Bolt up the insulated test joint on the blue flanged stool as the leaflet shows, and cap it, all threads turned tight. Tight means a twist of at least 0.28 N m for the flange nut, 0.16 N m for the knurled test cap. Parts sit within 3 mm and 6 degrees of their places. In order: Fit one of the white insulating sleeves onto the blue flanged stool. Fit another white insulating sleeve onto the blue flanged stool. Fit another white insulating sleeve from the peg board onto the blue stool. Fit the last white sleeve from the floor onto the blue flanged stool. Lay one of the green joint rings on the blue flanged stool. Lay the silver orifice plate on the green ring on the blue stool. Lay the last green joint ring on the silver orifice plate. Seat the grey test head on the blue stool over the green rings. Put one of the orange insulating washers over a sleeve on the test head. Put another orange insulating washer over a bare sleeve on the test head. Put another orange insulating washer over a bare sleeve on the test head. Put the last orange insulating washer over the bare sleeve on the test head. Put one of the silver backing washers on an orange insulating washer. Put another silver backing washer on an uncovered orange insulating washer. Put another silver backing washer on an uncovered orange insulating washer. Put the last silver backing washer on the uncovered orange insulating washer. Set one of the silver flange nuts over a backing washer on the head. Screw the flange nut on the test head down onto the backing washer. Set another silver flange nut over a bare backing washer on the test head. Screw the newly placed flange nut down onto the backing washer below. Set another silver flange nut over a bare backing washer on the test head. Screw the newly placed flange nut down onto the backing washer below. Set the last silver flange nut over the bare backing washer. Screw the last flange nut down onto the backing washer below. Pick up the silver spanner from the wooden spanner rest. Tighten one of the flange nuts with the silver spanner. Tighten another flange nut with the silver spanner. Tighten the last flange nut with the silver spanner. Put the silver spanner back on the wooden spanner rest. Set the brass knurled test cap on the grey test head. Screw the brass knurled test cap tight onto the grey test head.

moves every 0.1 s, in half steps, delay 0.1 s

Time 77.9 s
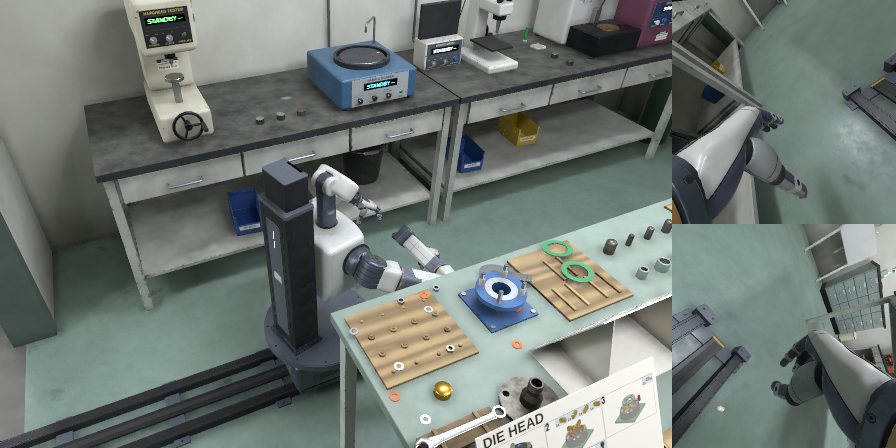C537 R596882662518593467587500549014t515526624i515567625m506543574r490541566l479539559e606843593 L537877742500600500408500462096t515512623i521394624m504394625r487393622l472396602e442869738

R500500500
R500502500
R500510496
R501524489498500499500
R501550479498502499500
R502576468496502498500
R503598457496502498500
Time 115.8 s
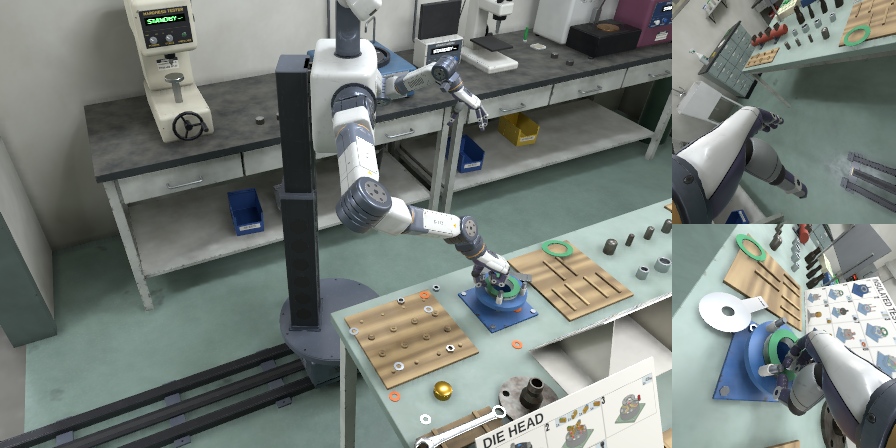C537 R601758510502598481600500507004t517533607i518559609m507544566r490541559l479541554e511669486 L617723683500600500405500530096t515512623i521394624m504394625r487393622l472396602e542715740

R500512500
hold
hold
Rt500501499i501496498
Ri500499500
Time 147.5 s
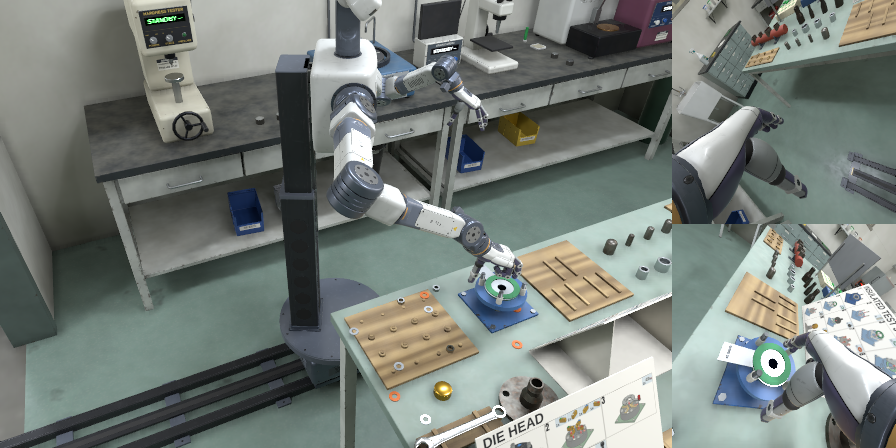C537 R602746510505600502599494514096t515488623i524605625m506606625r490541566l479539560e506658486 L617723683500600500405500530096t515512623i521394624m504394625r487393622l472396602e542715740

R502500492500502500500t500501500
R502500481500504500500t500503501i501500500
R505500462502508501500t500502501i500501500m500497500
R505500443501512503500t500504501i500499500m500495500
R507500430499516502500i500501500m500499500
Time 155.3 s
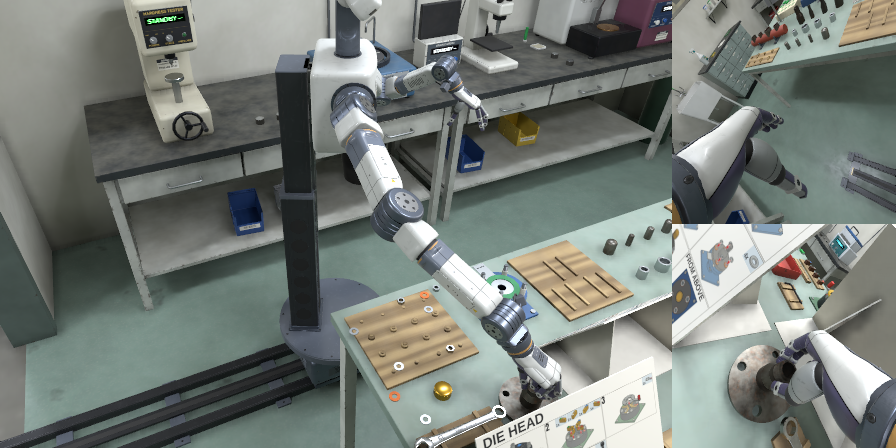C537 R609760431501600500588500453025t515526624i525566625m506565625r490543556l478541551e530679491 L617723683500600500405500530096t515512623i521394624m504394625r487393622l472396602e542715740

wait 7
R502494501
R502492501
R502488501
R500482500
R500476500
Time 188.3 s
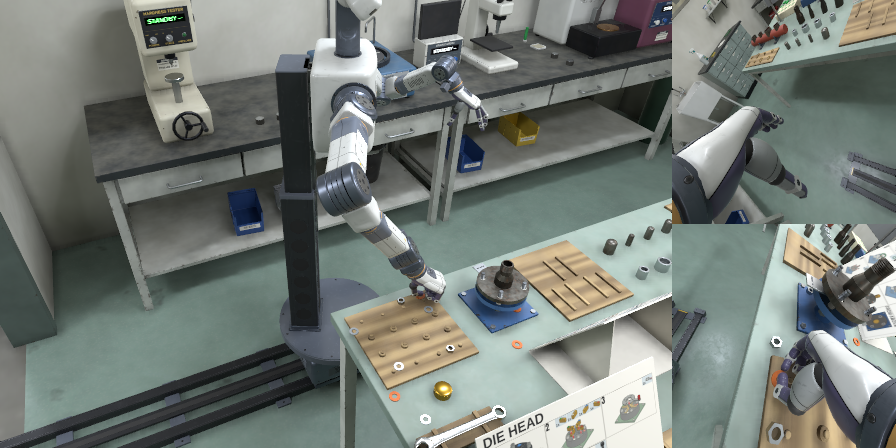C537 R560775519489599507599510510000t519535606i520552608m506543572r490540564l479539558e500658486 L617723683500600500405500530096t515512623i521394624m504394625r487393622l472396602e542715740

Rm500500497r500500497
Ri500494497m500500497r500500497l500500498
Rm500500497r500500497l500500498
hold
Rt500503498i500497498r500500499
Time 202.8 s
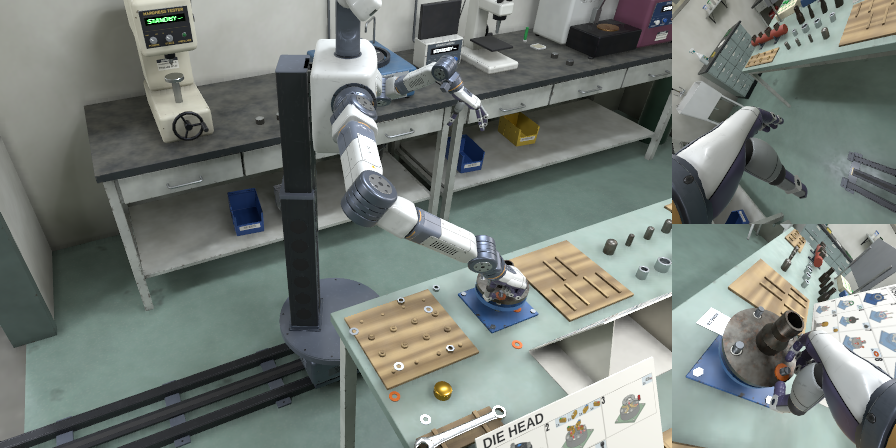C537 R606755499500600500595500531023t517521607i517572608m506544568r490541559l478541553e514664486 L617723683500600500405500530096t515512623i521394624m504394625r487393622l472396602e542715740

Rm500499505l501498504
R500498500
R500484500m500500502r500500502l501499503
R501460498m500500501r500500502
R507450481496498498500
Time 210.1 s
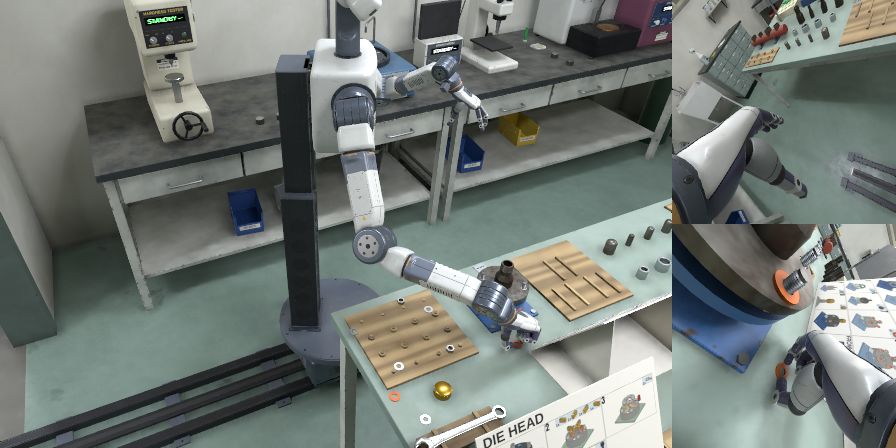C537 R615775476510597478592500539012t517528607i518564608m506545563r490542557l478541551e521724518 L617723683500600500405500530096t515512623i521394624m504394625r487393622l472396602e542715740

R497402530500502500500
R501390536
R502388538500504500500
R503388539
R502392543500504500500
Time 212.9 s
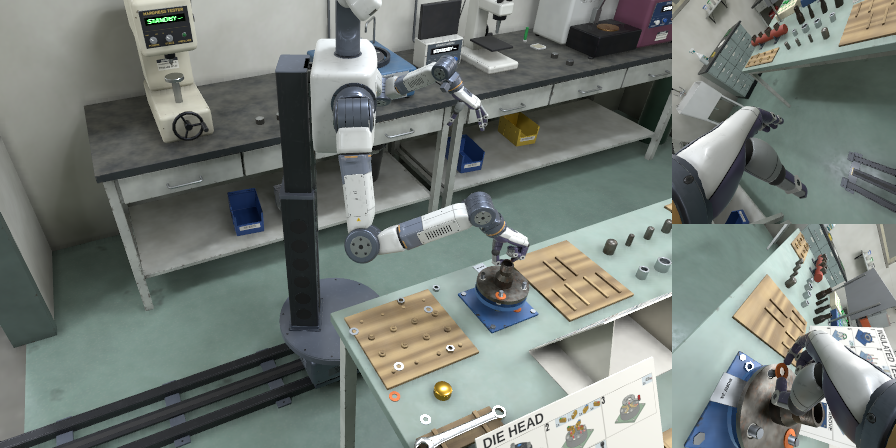C537 R616748524508597477595500531012t517528607i518564608m506545563r490542557l478541551e516733530 L617723683500600500405500530096t515512623i521394624m504394625r487393622l472396602e542715740

R499512497
R500512500
R500514500
R500518500
R500522500
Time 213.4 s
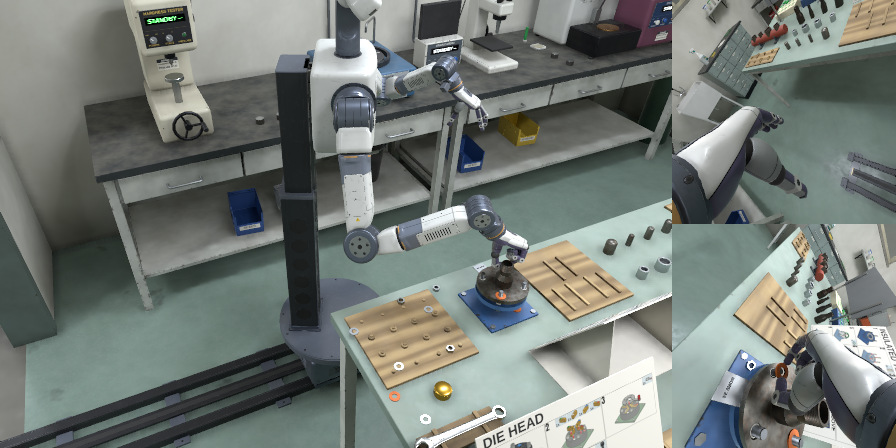C537 R616751523508597477595500531012t517528607i518564608m506545563r490542557l478541551e515733531 L617723683500600500405500530096t515512623i521394624m504394625r487393622l472396602e542715740

R500522500
R500516500
R500506500
hold
hold
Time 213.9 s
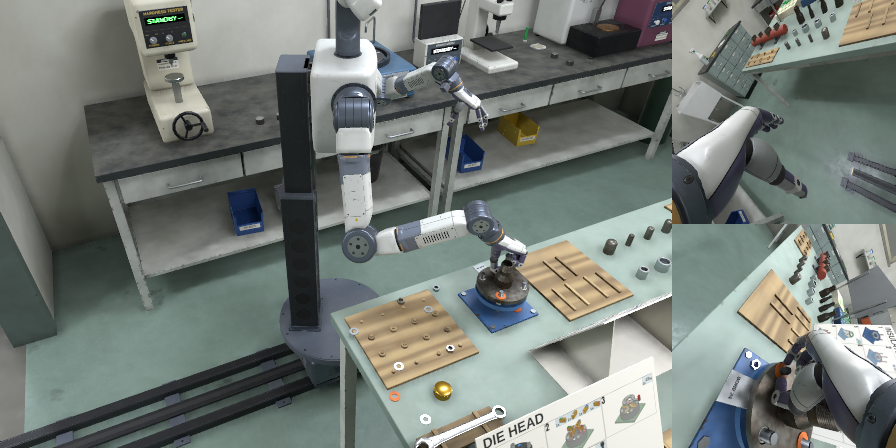C537 R616755523508597477595500531012t517528607i518564608m506545563r490542557l478541551e514734532 L617723683500600500405500530096t515512623i521394624m504394625r487393622l472396602e542715740

Rt500503499i500497499
Rt500499500i500499500
Rt500498500i500502500
Rt500495500i500505500
Rt499494501i499508500m500499503r500500502l500499501
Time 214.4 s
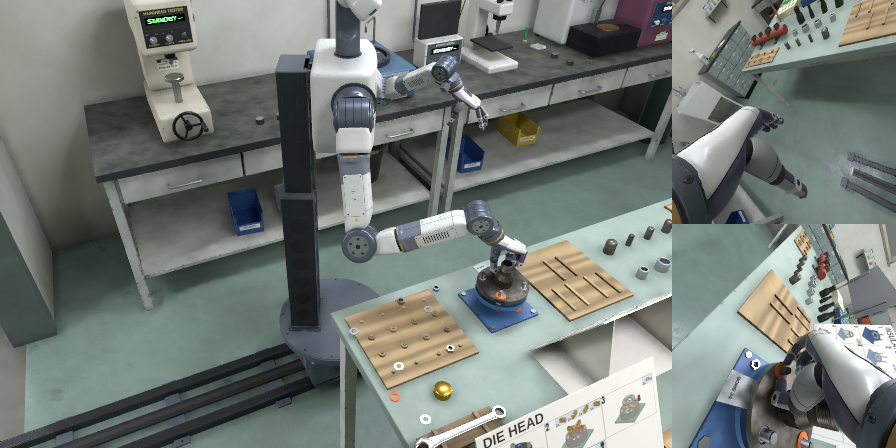C537 R616755523508597477595500531015t517525607i518566608m506545563r490542557l478541551e514734532 L617723683500600500405500530096t515512623i521394624m504394625r487393622l472396602e542715740

Rt499496500m500499506r500499504l500499504
Rt500498499m500500506l500499503
Rm500500506r501497504l501499505
Rm500500505r501498504l501499504
R500498500m500500504l501499504
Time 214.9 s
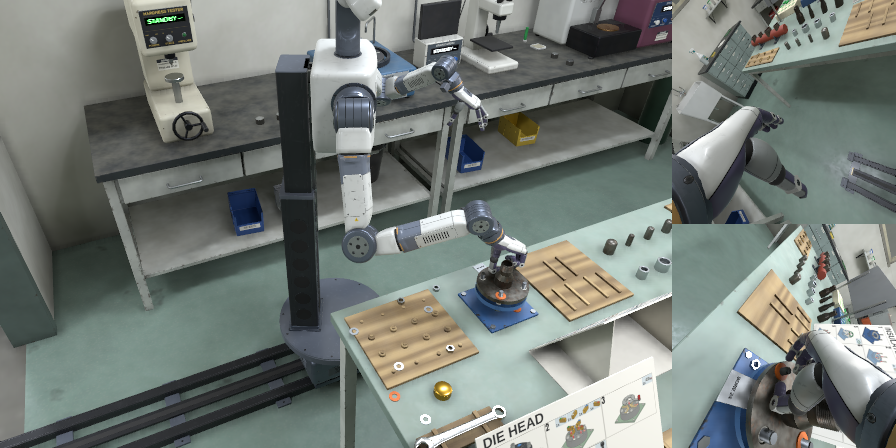C537 R616755523508597477595500531022t517521606i517572608m506544571r490540562l478540556e514734532 L617723683500600500405500530096t515512623i521394624m504394625r487393622l472396602e542715740

R500484500r500500502l500500502
R497458501
R479448512500498500500m500500501r499501501
R448460530500496500500e461498493
R419482534500494500500r500501501
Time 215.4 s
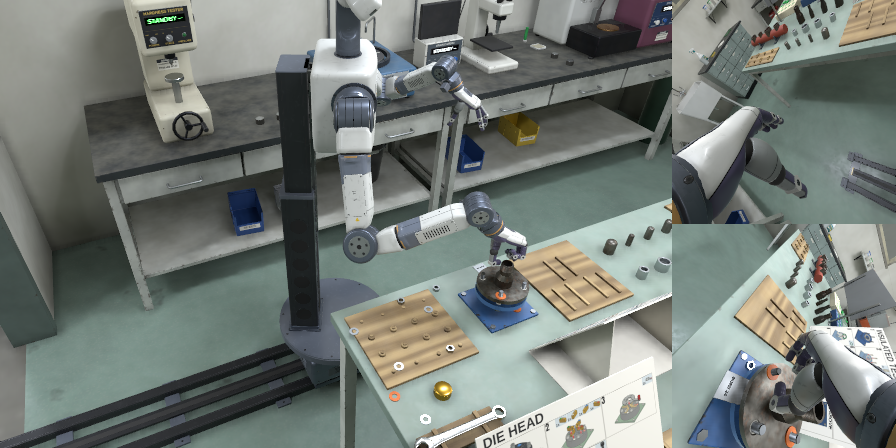C537 R612747526508597477595500532022t517521606i517572608m506544574r490540565l478539559e512733530 L617723683500600500405500530096t515512623i521394624m504394625r487393622l472396602e542715740

R406494519500494500500
R406500488502494501500r500500501
R411502455502494501500
R412502429501494503500
R415500419499492502500
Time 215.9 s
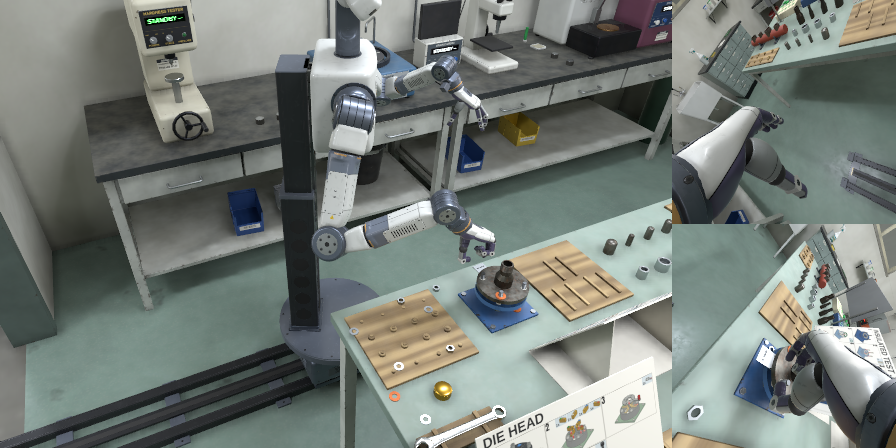C537 R590746522509597478593499537022t517521606i517572608m506544574r490540566l478539559e489730530 L617723683500600500405500530096t515512623i521394624m504394625r487393622l472396602e542715740

R414500416500492500500e417462487
R415500417500494500500e422464491
R415502417500494500500
R415500417499494502500
R415502417499494502500
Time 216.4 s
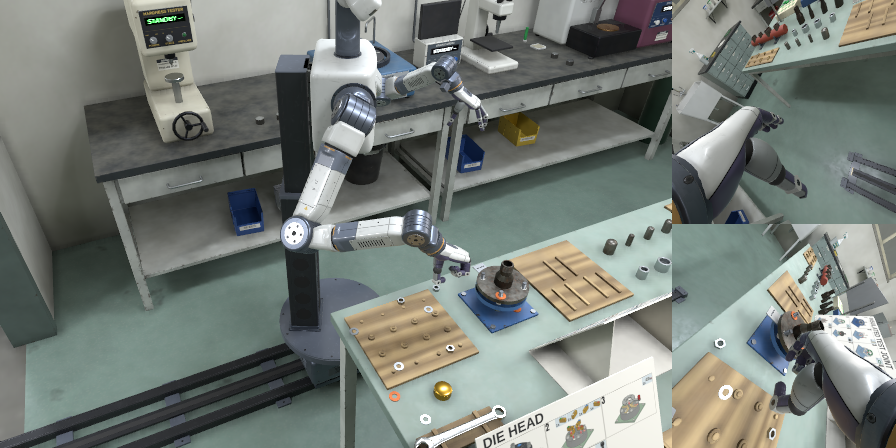C537 R568746501511597478591499543022t517521606i517572608m506544574r490540566l478539559e471722529 L616723683500600500405500530096t515512623i521394624m504394625r487393622l472396602e542715740

R415500417499494502500
R416504415500494500500
R422508414500494500500
R430516411500494500500
R438524408499494502500
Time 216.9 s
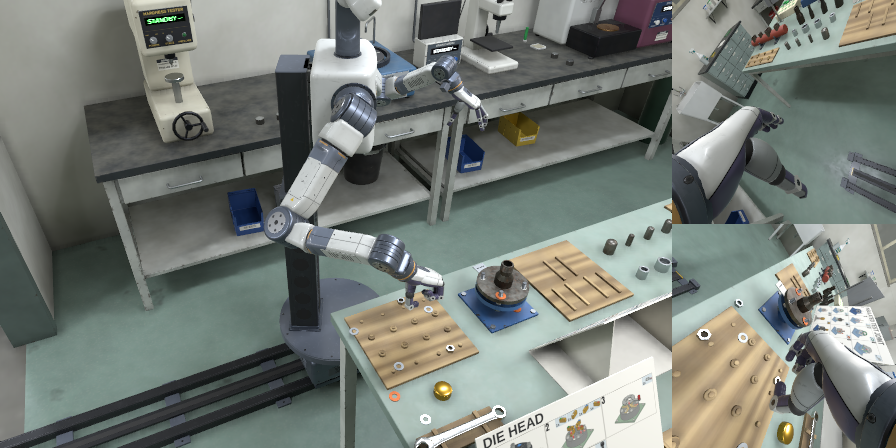C537 R549747481512597479588499547022t517521606i517572608m506544574r490540566l478539559e463716528 L616723683500600500405500530096t515512623i521394624m504394625r487393622l472396602e542715740

R445532402499494502500
R451540399499494502500
R454544398499494502500
R455546399499494502500
R460542403500494500500
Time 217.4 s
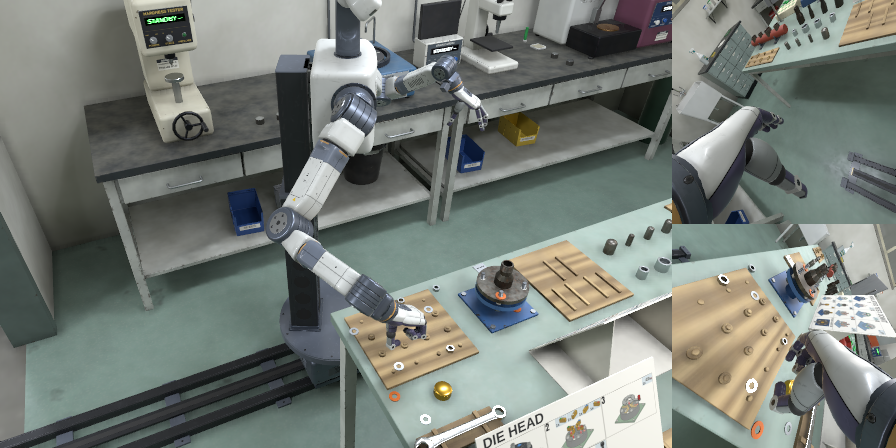C537 R536757457513597480585500552022t517521606i517572608m506544574r490540566l478539559e468711518 L616723683500600500405500530096t515512623i521394624m504394625r487393622l472396602e542715740

R462538408500494500500
R468532427499496502500
R478522449
R487512472499498502500
hold
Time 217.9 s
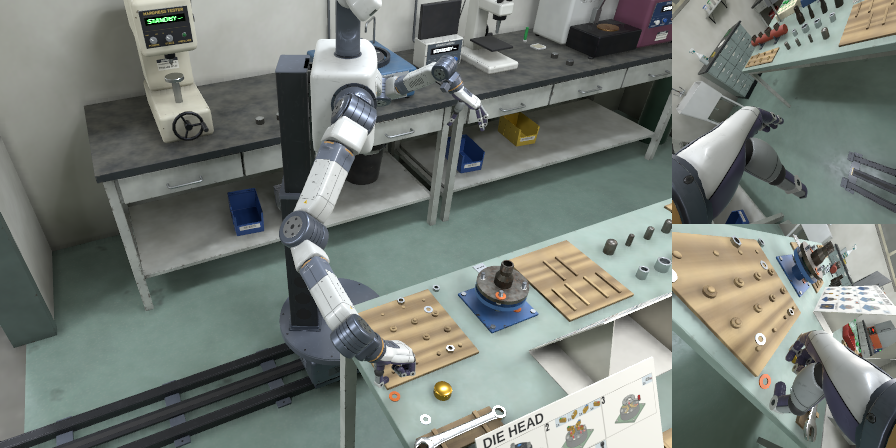C537 R529764441514597481584499555022t517521606i517572608m506544574r490540566l478539559e477706508 L617723683500600500405500530096t515512623i521394624m504394625r487393622l472396602e542715740

hold
hold
hold
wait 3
R501516498
R503534495
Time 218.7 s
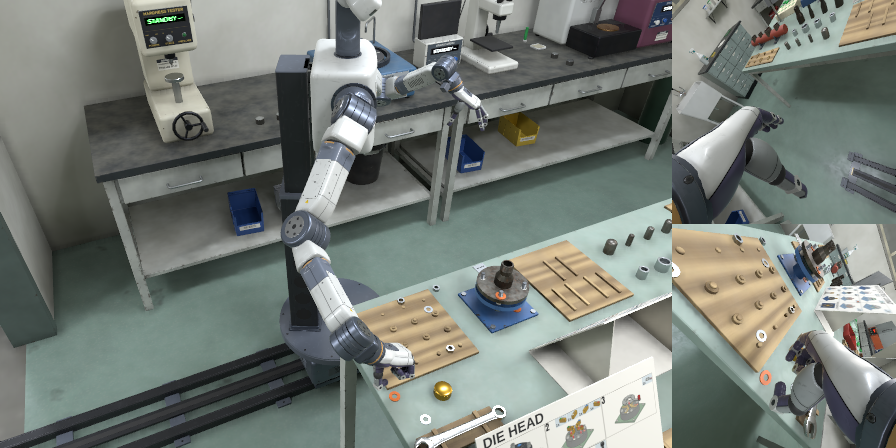C537 R529764440513597480583500555022t517521606i517572608m506544574r490540566l478539559e477706508 L617723683500600500405500530096t515512623i521394624m504394625r487393622l472396602e542715740

R504552491498502499500e530514497
R504558487e540514495
R505554489
R504540491
R502522496
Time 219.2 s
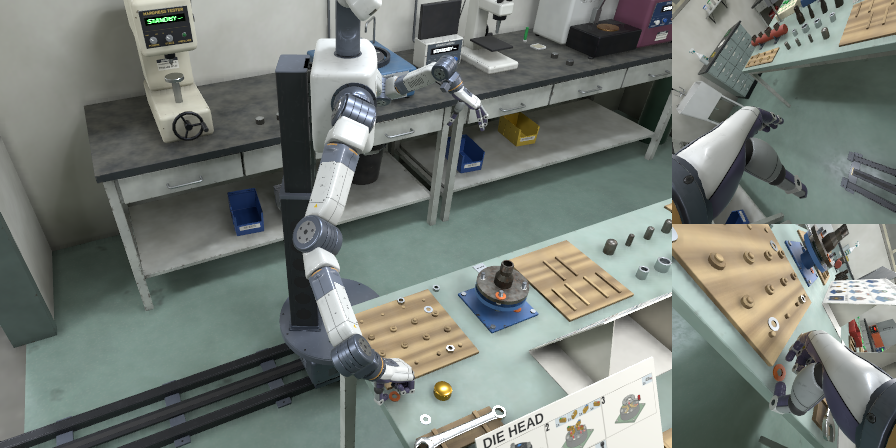C537 R530777438514597480584500555022t517521606i517572608m506544574r490540566l478539559e486708506 L617723683500600500405500530096t515512623i521394624m504394625r487393622l472396602e542715740

hold
hold
Rt500505500i500495500
hold
hold
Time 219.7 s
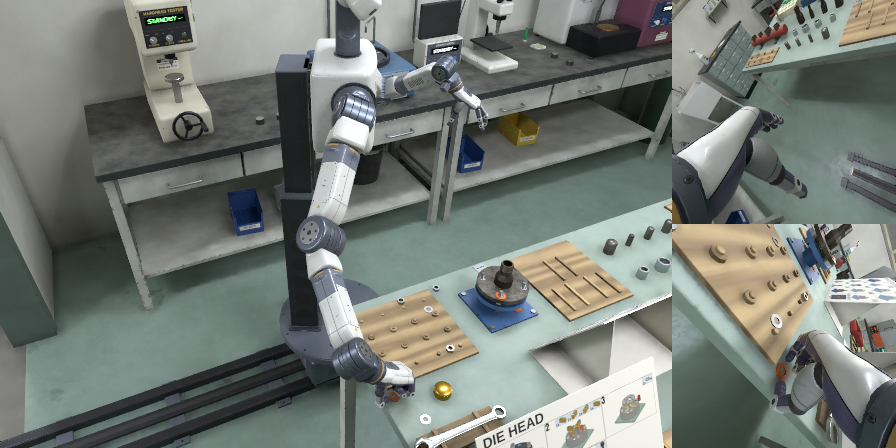C537 R530777438514597479584500555017t517525606i517569607m506544574r490540566l478539559e487708506 L617723683500600500405500530096t515512623i521394624m504394625r487393622l472396602e542715740

Rt500502500i500496501
Rt500502500i500496501
Rt501502500i501496501
R498504499t501503500i501495500
Rt500499500i500499500
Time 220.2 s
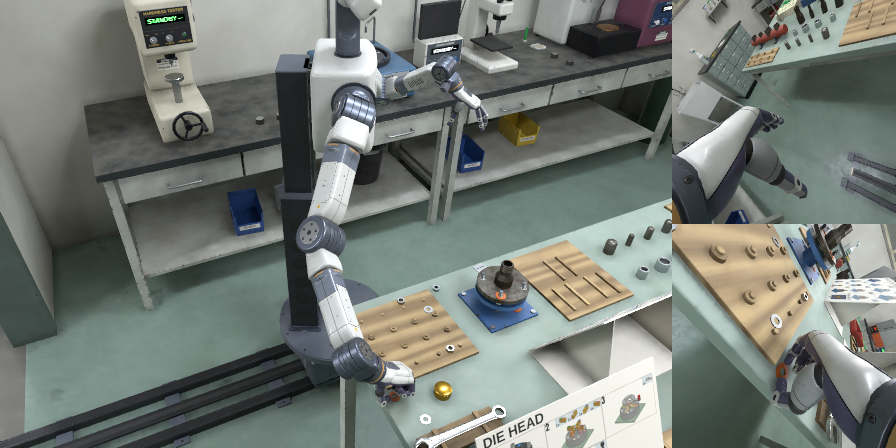C537 R530777438514597479584500555012t517527607i518564608m506544574r490540566l478539559e487708506 L617723683500600500405500530096t515512623i521394624m504394625r487393622l472396602e542715740

Rt500502499i500498499m500500499r500500499
Rt500504498i500496498m500500497r500500497l501500497
Rt500503499i500497499
Rt500503499i501496499m500500497r500500497
Rt500504498i501495498m500500497r500500497l500500498
Ri501494498m500500497l500500498
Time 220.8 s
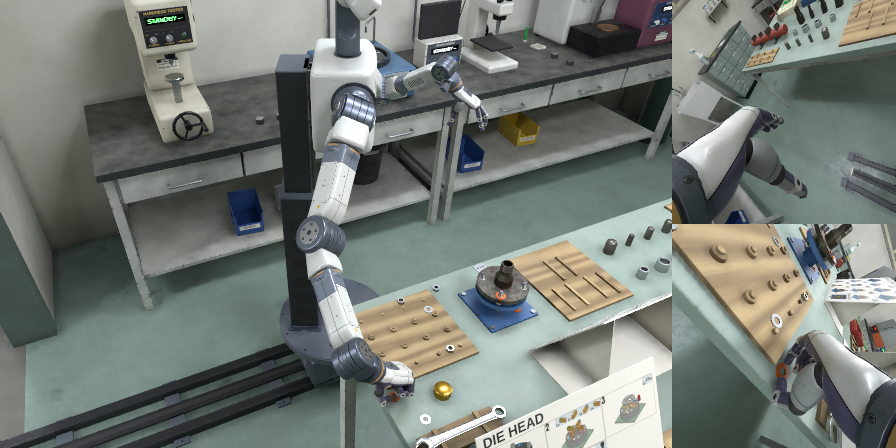C537 R530777438514597479584500555011t517528607i518565607m507544570r490540562l479539556e487708506 L616723683500600500405500530096t515512623i521394624m504394625r487393622l472396602e542715740

Rt500505498m500500497r500500497l501501498
Rm500500497r500501497l501501498
R499494502
R497476507m500500497r500501498l500500498
R502458519500496500500
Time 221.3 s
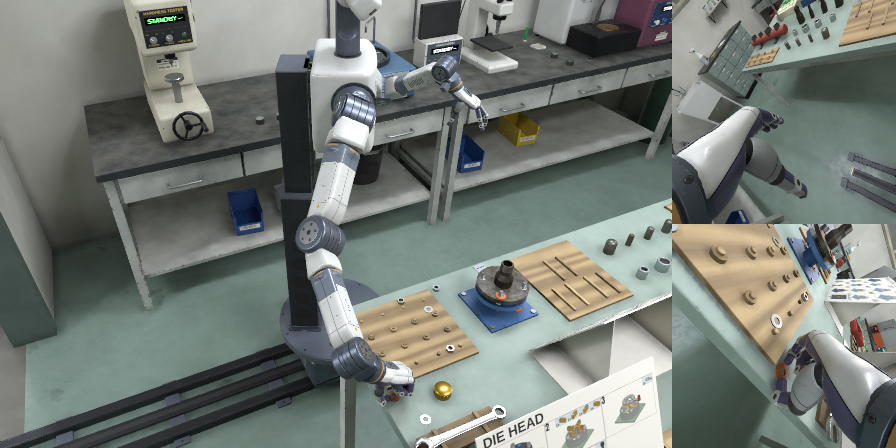C537 R530776438513597479584500555011t517528607i518565608m507544566r490541558l479541553e485708506 L617723683500600500405500530096t515512623i521394624m504394625r487393622l472396602e542715740

R516450536500486500500
R538454556500476500500m500501498r499501499l500501499
R558466572500468500500
R568476579500462500500
R574480582503460499500t500505497r500501499e508512506
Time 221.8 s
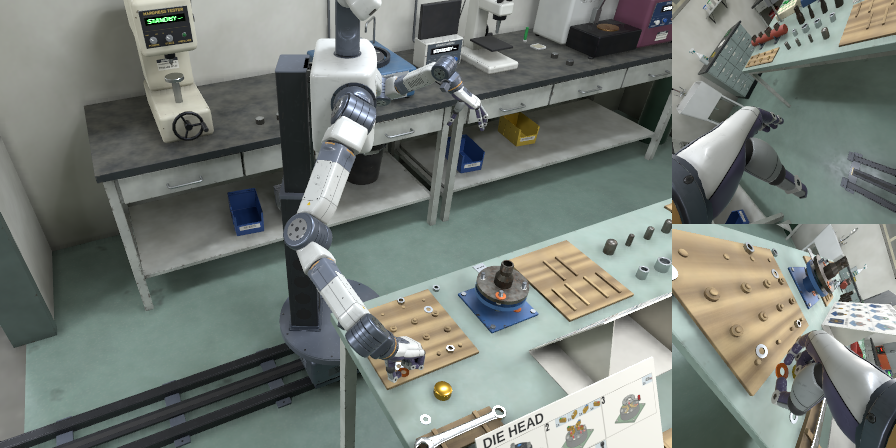C537 R540766452517597482571501571012t517528607i518565608m507545563r490542557l478541551e478709510 L617723683500600500405500530096t515512623i521394624m504394625r487393622l472396602e542715740

R572478581503460499500e517512502
R574478582503460499500
R572478581500460500500
R574478582500460500500
R574478582500460500500
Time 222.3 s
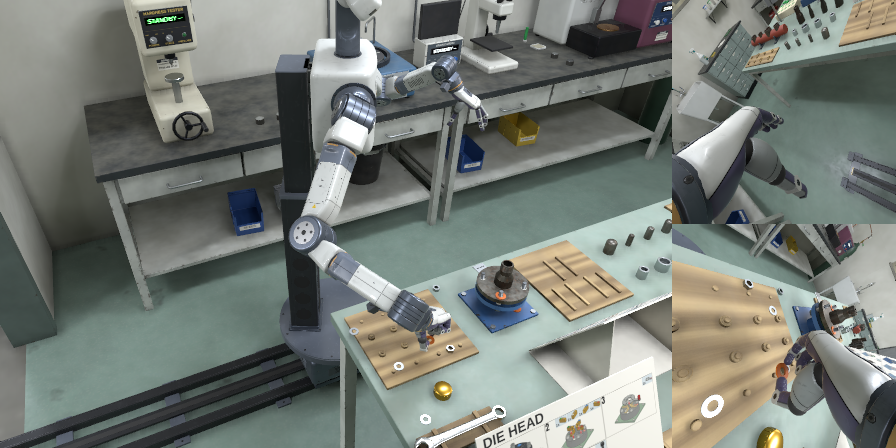C537 R558761472522597488543501590012t517528607i517565608m507545563r490542556l478541551e483710509 L617723683500600500405500530096t515512623i521394624m504394625r487393622l472396602e542715740

R572478581503460499500
R572478581503460499500
R572478581501460498500e554500484
R574478582500460500500e562502486
R574478582500460500500
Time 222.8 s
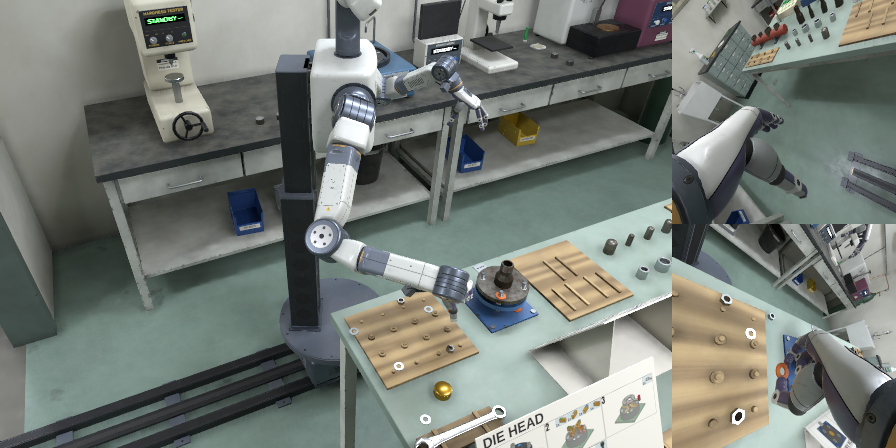C537 R576755492525597497511501599012t517528607i517565608m507545563r490542556l478541551e494710505 L616723683500600500405500530096t515512623i521394624m504394625r487393622l472396602e542715740

R574478582502460501500
R572478581501460498500
R570478576501462498500
R566480571501464498500
R553484556502472501500e570494502
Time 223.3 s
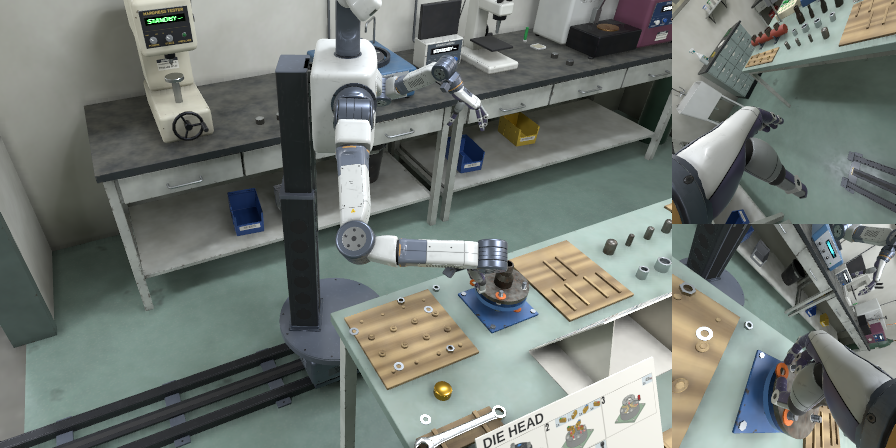C537 R594750511524597505478501598012t517528607i517565608m507545563r490542556l478541551e513709503 L616723683500600500405500530096t515512623i521394624m504394625r487393622l472396602e542715740

R536490540502480501500e547490500
R520494523500490500500e524490496
R506498510501496498500
R501498503
hold
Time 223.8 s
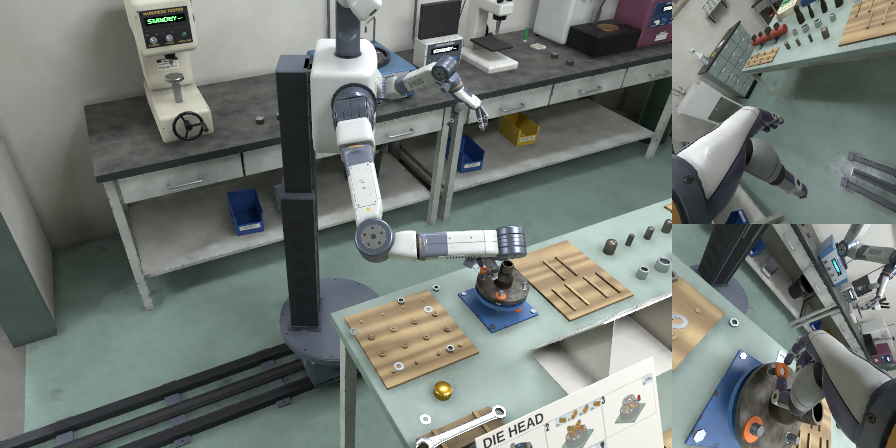C537 R599749517524597507469500595012t517528607i517565608m507545563r490542556l478541551e520707502 L616723683500600500405500530096t515512623i521394624m504394625r487393622l472396602e542715740

hold
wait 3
R500504500
R499508502
R499512502
R499512502
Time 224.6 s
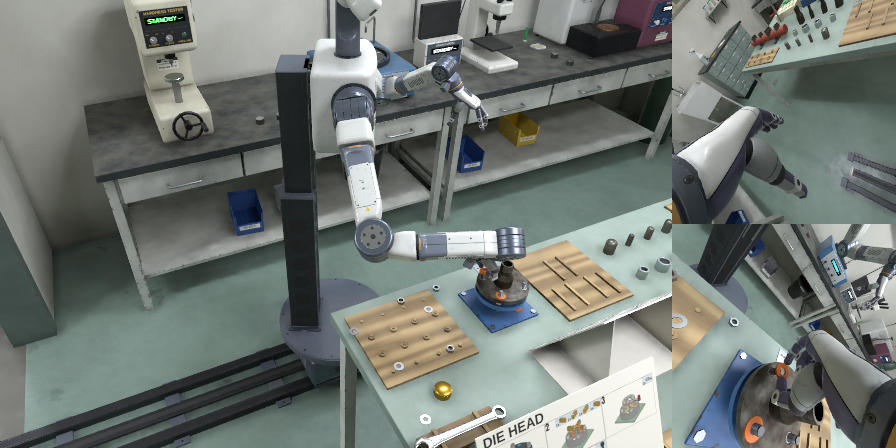C537 R599750517524597508469500595012t517528607i517565608m507545563r490542556l478541551e520708502 L617723683500600500405500530096t515512623i521394624m504394625r487393622l472396602e542715740

R500514500
R500516500
R500520500
R500520500
R500516500
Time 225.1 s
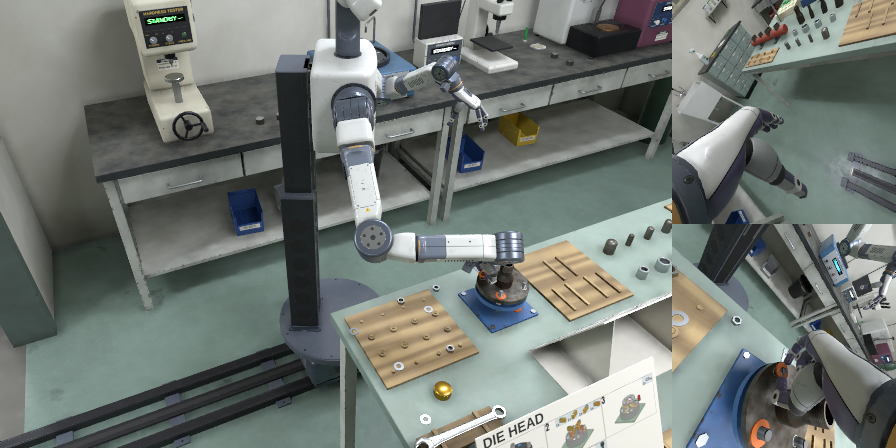C537 R599753517524597508469500595012t517528606i517565608m507545563r490542556l478541551e520709503 L617723683500600500405500530096t515512623i521394624m504394625r487393622l472396602e542715740

hold
hold
Rt500503499i501495498
Rt500501499i500498499
Rt500499500i500501500
